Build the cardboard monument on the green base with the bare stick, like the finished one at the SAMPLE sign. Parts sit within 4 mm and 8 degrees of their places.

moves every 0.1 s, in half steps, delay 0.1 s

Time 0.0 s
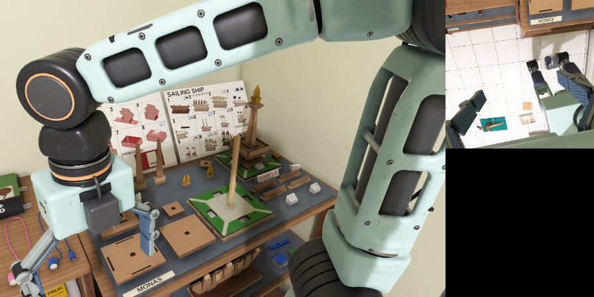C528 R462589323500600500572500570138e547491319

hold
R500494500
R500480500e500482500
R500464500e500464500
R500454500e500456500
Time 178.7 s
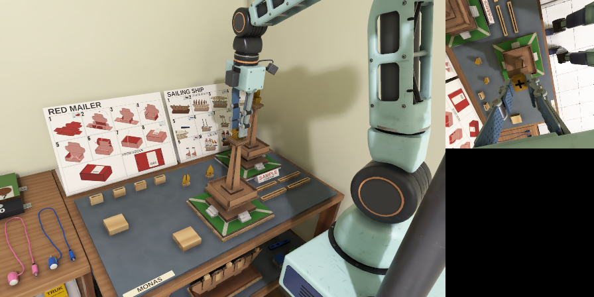C528 R517584450501600501559500419027e563480381

R500500500500500500519
hold
hold
hold
R500498500
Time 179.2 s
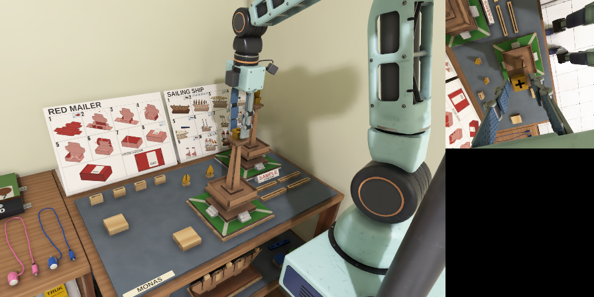C528 R517584450501600501559500419046e563480381

R500490500
R500480500
R500468500
R500462500
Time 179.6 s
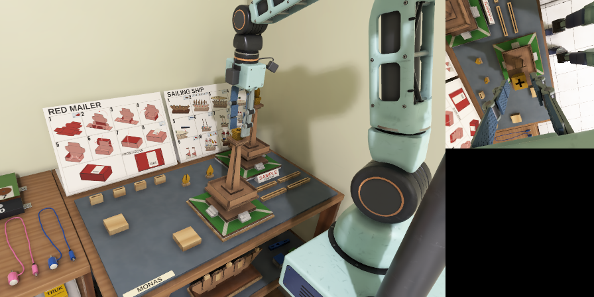C528 R517581450501600501559500419046e564480380

R500474500
R500492500
hold
hold
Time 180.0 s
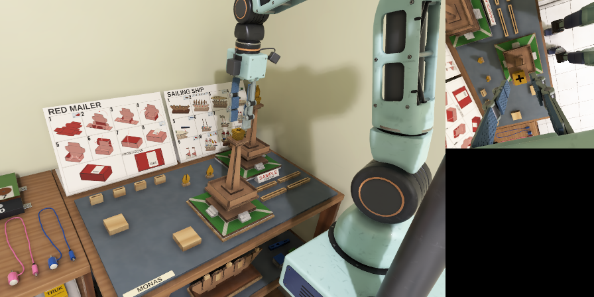C528 R517576450501600501559500419046e565480379

R490492501500500500472
R476486502
R450500505
R424520511
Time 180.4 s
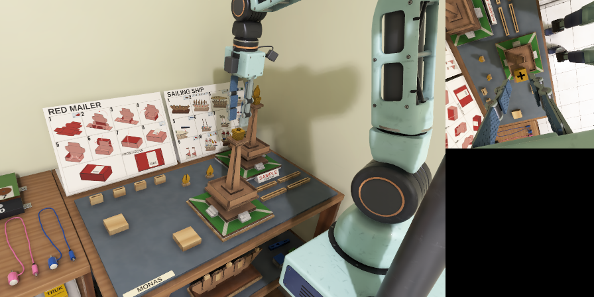C528 R513575450501600501559500419027e562481381

R414542518
R416560526
R429578537
R441592546
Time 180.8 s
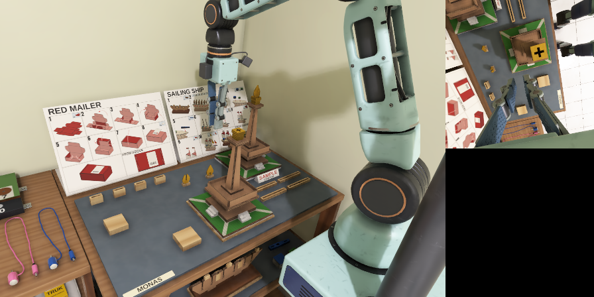C528 R496585454501600500559499419018e548488392

R454598553
R464598554
R471600555
R473600556
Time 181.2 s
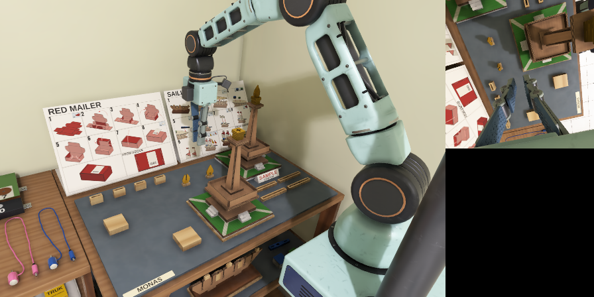C528 R486606465501600500559499419018e535501405

R477600555
R478602553
R479592547
R483578539
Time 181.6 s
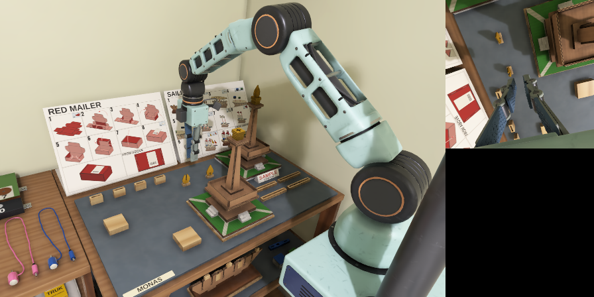C528 R481628476501600500559499419018e527518416

R490558527
R496542517e497530521
R498520509
R500506502
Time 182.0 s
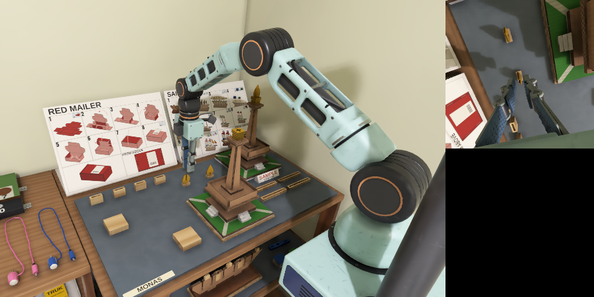C528 R479640482501600500559500419018e525525421

hold
hold
R500514500
R500528500
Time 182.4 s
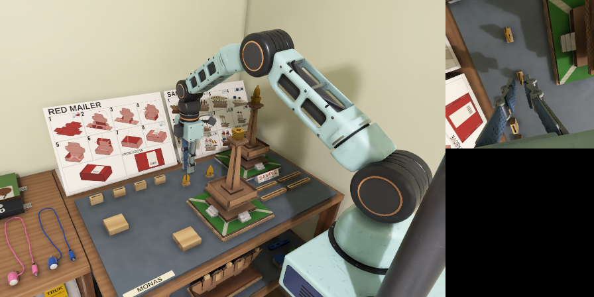C528 R479640482500600501559500419018e525526421

R500534500
R500532500
R500526500
R500518502
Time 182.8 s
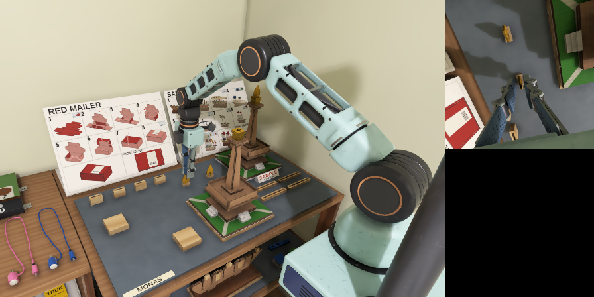C528 R479647481501600500559500419018e524530422

R500510500
hold
hold
R500500500
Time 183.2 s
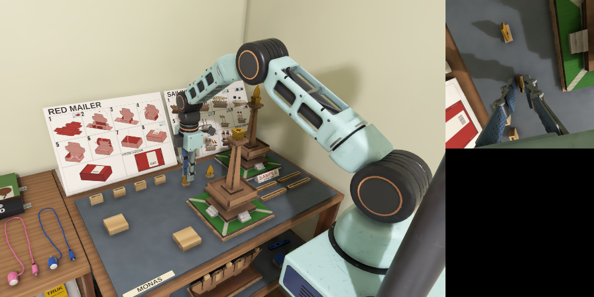C528 R479649482500600501559500419018e524530422

hold
hold
R500500500500500500482
hold
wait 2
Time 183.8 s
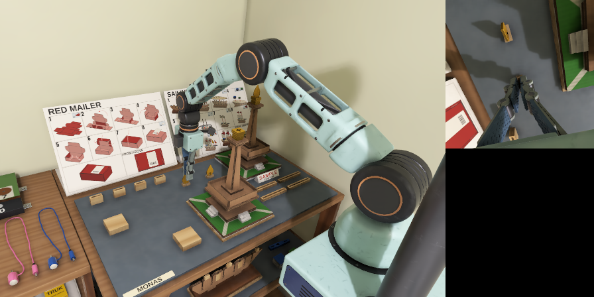C528 R479649482500600501559500419004e524530422

hold
hold
R500492500
R500480500
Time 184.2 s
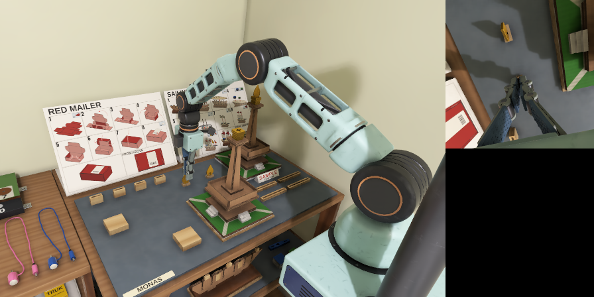C528 R479648482500600501559500419003e524530422

R504460499498500499500
R513438495497500497500
R523412492495500495500
R531390486490500494500
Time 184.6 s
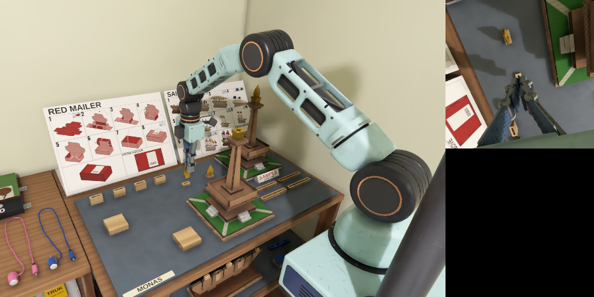C528 R481635481502600499559498419003e527522420

R535380485487500491500
R539376482487500489500
R540380479485500489500
R545380476485500489500
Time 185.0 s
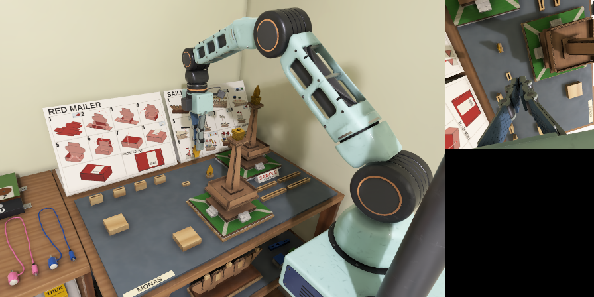C528 R489609477508599490559487420003e533512415

R550382471485500489500
R554388461487500491500
R561398449490500492500
R571410437492500494500
